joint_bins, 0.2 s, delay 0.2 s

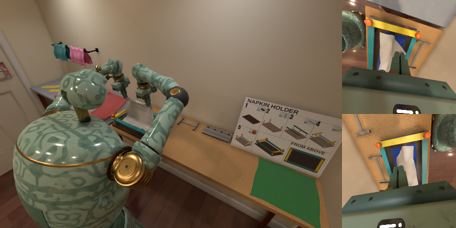R joints 133 5 -93 81 145 -114 21, 531 26 209, 14 -2 -99, -99 -3 -14, 2. L joints 122 48 -80 103 145 -128 14, 541 230 201, 13 -3 -99, 99 3 13, 2. Torso joints 171. Base. Camera -76 -507 687, 70 43 -57, 52 -85 0

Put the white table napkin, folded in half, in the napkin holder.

124 124 126 117 128 126 124 0 123 125 128 122 124 129 123 7 128 128 128 128
